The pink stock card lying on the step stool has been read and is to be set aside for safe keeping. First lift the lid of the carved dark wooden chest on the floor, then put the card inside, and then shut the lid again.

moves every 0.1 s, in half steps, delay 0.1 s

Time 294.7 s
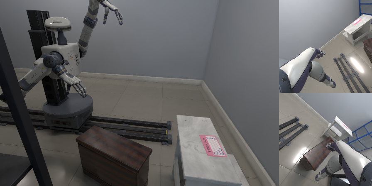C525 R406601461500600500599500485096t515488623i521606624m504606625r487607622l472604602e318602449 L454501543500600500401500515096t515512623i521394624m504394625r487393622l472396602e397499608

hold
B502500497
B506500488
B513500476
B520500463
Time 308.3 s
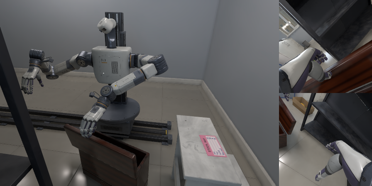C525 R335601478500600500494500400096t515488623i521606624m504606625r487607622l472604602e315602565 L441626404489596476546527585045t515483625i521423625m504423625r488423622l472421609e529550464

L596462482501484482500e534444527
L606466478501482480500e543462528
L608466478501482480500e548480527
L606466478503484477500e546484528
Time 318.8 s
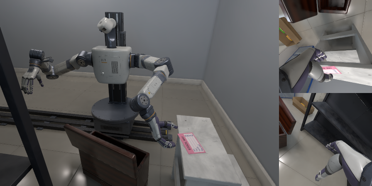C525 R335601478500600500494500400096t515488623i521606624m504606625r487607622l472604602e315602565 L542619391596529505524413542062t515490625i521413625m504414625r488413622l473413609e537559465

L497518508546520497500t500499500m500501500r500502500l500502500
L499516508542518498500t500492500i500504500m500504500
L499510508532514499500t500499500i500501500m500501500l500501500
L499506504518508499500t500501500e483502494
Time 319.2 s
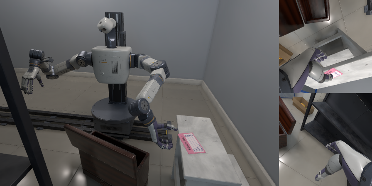C525 R335601478500600500494500400096t515488623i521606624m504606625r487607622l472604602e315602565 L541622392596526500526404509058t515489625i521416625m504416626r488415622l473414609e531563463

L500502502508504499500
hold
hold
hold
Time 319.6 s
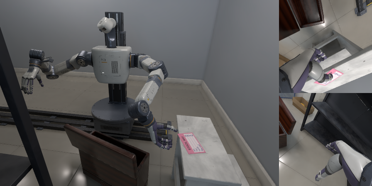C525 R335601478500600500494500400096t515488623i521606624m504606625r487607622l472604602e315602565 L541623393597526498526403500058t515490624i521417625m504416626r488416622l473414609e529564462

L514506498500498500500
L530512496
L549518493500496500500
L559516491500496500500
L563512491
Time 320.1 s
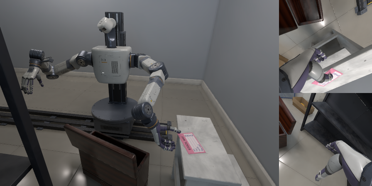C525 R335601478500600500494500400096t515488623i521606624m504606625r487607622l472604602e315602565 L547625392597526500526403500058t515490624i521417625m504416626r488416622l473414609e529566462

L559510491
L542512494
L522516497
L498518500
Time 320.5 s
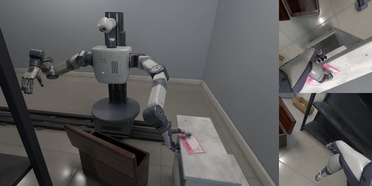C525 R335601478500600500494500400096t515488623i521606624m504606625r487607622l472604602e315602565 L558628391597526501526403500058t515490624i521417625m504416626r488416622l473414609e531570463

L486514500
L474508502
L468502505t500496500
L472494504t500494500
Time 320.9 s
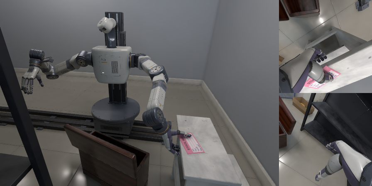C525 R335601478500600500494500400096t515488623i521606624m504606625r487607622l472604602e315602565 L556630391597526501526403500063t515495624i521417625m504416626r488416622l473414609e530571462

L482484503t500493500
L492474501t500493500
L498470500t500497500i500501500m500501500r500502500l500502500
Re498500500 L492476501499496496500t500494500i500504500m500503500e492482497
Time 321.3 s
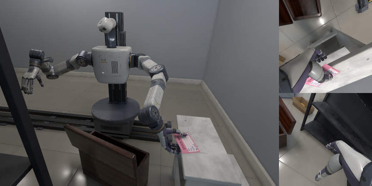C525 R335601478500600500494500400096t515488623i521606624m504606625r487607622l472604602e315602565 L552627391597526501526403500057t515489624i521417625m504416626r488416622l473414609e530568462

L482484503501494494500t500497500i500505500m500505500r500504500l500504500
L474492504501492492500t501490499i500505500m500503499r500504500
L474496504501492490500t500497500i500504500m500505500r500504500l500504500
L478496503501492490500t500494500i500504500m500502500r500504500l499503500
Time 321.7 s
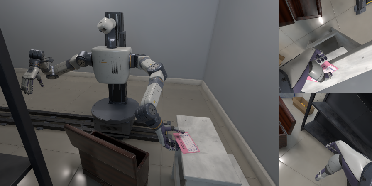C525 R335601478500600500494500400096t515488623i521606624m504606625r487607622l472604602e315602565 L549623392597523504523403501048t515483624i521421625m504420625r488420622l473418609e527566462

L482494503501492490500t501486498i500509499m500505500r500505500l499505500
L490492501501492492500t500499500i500502500m500501500
L492492501501494494500t500493498i500505499m500504499
L496494499501496496500t499507501i500498500m500502500
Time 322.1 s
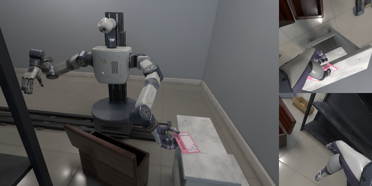C525 R335601478500600500494500400096t515488623i521606624m504606625r487607622l472604602e315601565 L546622393598516510516401502031t516473623i521428625m504424625r488425622l472423609e521568460

hold
L500500500
hold
hold
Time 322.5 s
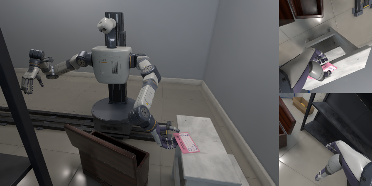C525 R335601478500600500494500400096t515488623i521606624m504606625r487607622l472604602e315602565 L545621393598514512514401501038t515479624i521427625m504426625r488426622l472424609e519569460

Lt500501500
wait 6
L498498500500514500500t500498500r500502500l500502500
L496498503500526500500t501493499i500502500m500502500r500505500l500505500
L497498505500528500500t500496500i500504500m500504500
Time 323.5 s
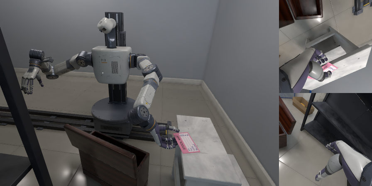C525 R335601478500600500494500400096t515488623i521606624m504606625r487607622l472604602e315602565 L545621392599514506514401500038t515479624i521427625m504426625r488427622l472425609e520568460

L496500503500520500500t500496500m500505500r500505500l500505500
L498500500500512500500i500504500m500505500
L500500500t500498500i500503500
Lt500497500i500501500m500501500
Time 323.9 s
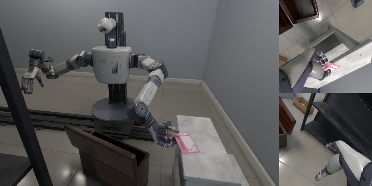C525 R335601478500600500494500400096t515488623i521606624m504606625r487607622l472604602e315602565 L544621393599514493514401499027t515474624i521432625m504432625r488432622l472430609e529563462

Lt500499500i500502500m500501500
Lt500497500i500501500m500501500r500503500l500503500
L500502500i500503500m500503500
Lt500497499i500501500m500501500
Lt500492498i500503499m500502499
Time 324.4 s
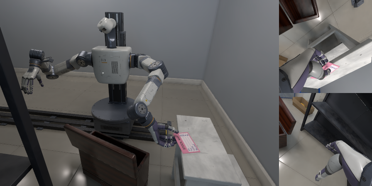C525 R335601478500600500494500400096t515488623i521606624m504606625r487607622l472604602e315602565 L544621392599514493514401499023t515471624i521434625m504434625r488435622l472433609e529563462

Lt500499500i500499500m499500500
Lt500496500i500502500m500502500
Lt501493498i500504499m500503499
Lt500503501i500501501m500501501
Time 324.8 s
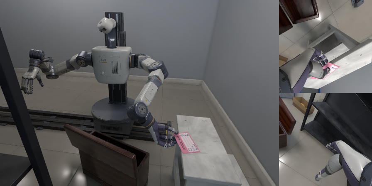C525 R335601478500600500494500400096t515488623i521606624m504606625r487607622l472604602e315602565 L544621392599514493514401499016t515467623i521436625m504436625r488435622l472433609e529564462

L502500500t500501500i500499500m500501500r500503500l500503500
Lt499504502i500501501m500501501
Lt500498500i500501500m500501500
Lt500501501i500502500m500501500
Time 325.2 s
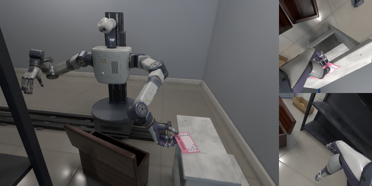C525 R335601478500600500494500400096t515488623i521606624m504606625r487607622l472604602e315602565 L545621392599514493514401499015t515467624i521436625m504437625r488437622l472435609e529564462

Lt500497499m500502499
Lt500502500i500501500m500501500
Lt500499500i501500500r500502500l500503500
L500502500t500496499i500502500m500501500
Lt499500500i500500501m500501500l500502500
Lt500495498i500503499m500502499
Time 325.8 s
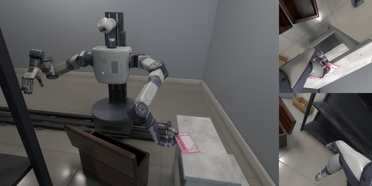C525 R335601478500600500494500400096t515488623i521606624m504606625r487607622l472604602e315602565 L545621392599514493514401499010t515464623i521439625m504439625r488440622l472439609e529564462

Lt500501501i500501500m500501500
Lt501495499i500503499m500501500
Lt501491497i500505498m500502499
Lt500503501i500499500m500499500
Lt500502501i500499500m500501500r500502500l500501500
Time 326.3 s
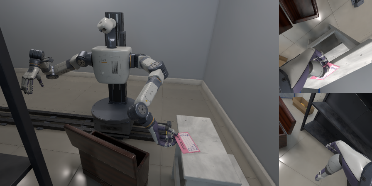C525 R335601478500600500494500400096t515488623i521606624m504606625r487607622l472604602e315602565 L545621392599514493514401499001t516458622i521443624m504441624r488440622l472439609e529564462

Lt500498500i500502500m500501500r500505500l500504500
Lt501490496i499506498m500503499r500502500l500501500
Lt499502501i500501501m500501501
Lt500502501i500498501m500499501r500502500l500502500
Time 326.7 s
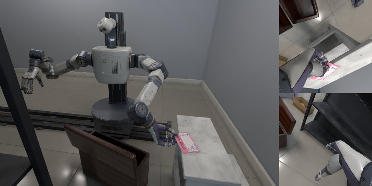C525 R335601478500600500494500400096t515488623i521606624m504606625r487607622l472604602e315602565 L545621392599514493514401499000t516458622i521444624m504443624r488443622l472441609e529564462

Lt500497500i500501500m500501500
Lt500503501i500500501m500501500r500499500l500499500
Ll500498500
Lt500501500i500499500r500502500l500503500
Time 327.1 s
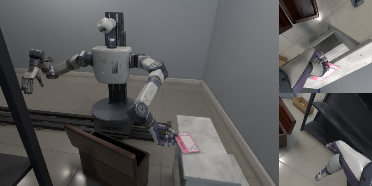C525 R335601478500600500494500400096t515488623i521606624m504606625r487607622l472604602e315602565 L545621392599514493514401499004t515462624i521443626m504443625r488443622l472441609e529564462

L500498500t500501500i500501499r499500500l500501500
Lt500498500i500503499r500501500
Lt500494498i500505499m500502499
L500498500t500499500i500499500m500501500
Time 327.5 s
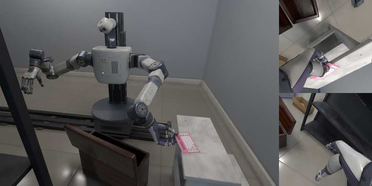C525 R335601478500600500494500400096t515488623i521606624m504606625r487607622l472604602e315602565 L545621392599514493514401499003t515461624i521444625m504443625r488444622l473442609e529564462

Lt500495498i500502499m500502499r500504500l500504500
Lt501491497i500505498m500503499l500505500
Lt501489496i500506498
Lm500503499
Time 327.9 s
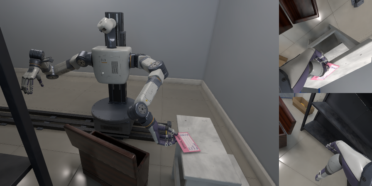C525 R335601478500600500494500400096t515488623i521606624m504606625r487607622l472604602e315602565 L545621392599514493514401499000t516459623i521445625m504445625r488447622l473446609e529563462

Li499506498r500502499
L498494500r500503499
L494482501
L480472503i500507498
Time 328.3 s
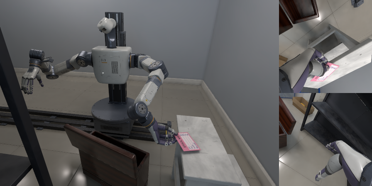C525 R335601478500600500494500400096t515488623i521606624m504606625r487607622l472604602e315602565 L544620392599514493514401499000t516458623i521445625m504446624r487448621l473447609e529563462

L460470506e486474500
L451474507
L453478507
L466488505
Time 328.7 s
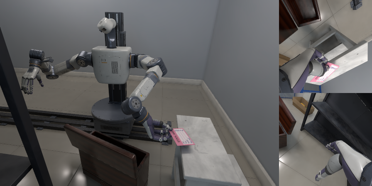C525 R335601478500600500494500400096t515488623i521606624m504606625r487607622l472604602e315602565 L537614394599514493514401499000t516459623i521445625m504446624r487449621l473447609e527559462

L482494503
hold
hold
hold
L477498507497494505500
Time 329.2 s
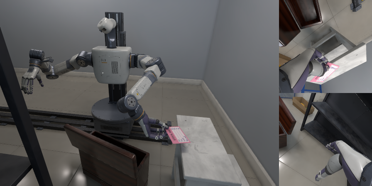C525 R335601478500600500494500400096t515488623i521606624m504606625r487607622l472604602e315602565 L534613394599514493514401499000t516459623i521445625m504446624r487449621l473447609e525558461

L450496515494490511500
L419494524490484518500
L403494528489480520500i499508497l500501500
L393496532487476522500e471490496
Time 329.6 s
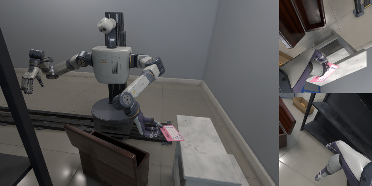C525 R335601478500600500494500400096t515488623i521606624m504606625r487607622l472604602e315602565 L522613398598522500522403505000t516459623i521445625m504446624r487449621l473447609e522557461

L396500533487474524500e473492496
L404512534486472528500e488496500
L412528537484470531500
L417542540481466535500
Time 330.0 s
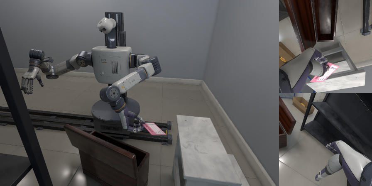C525 R335601478500600500494500400096t515488623i521606624m504606625r487607622l472604602e315602565 L502615405591540514537409519000t516459623i521445625m504446624r487449621l473448609e519557460

L423550542479464537500
L429554543479464537500
L432556544479464537500
L430556545479462539500e542522510
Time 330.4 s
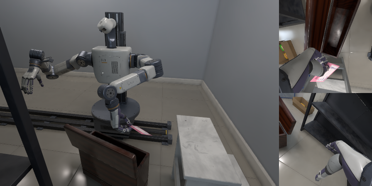C525 R335601478500600500494500400096t515488623i521606624m504606625r487607622l472604602e315602565 L486625414573563527550424542000t516459623i521445625m504446624r487449621l473448609e526562461

L432556544479462539500
L430556545479462537500
L432556546481464537500
L432560546481464537500
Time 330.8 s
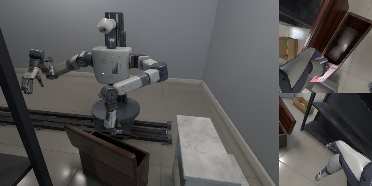C525 R335601478500600500494500400096t515488623i521606624m504606625r487607622l472604602e315602565 L470637424546583531554446565000t516459623i521445625m504446624r487449621l473448609e533567463

L438564543481466535500
L448572534484472529500
L463584526489480522500
L480598515496488513500e495552505
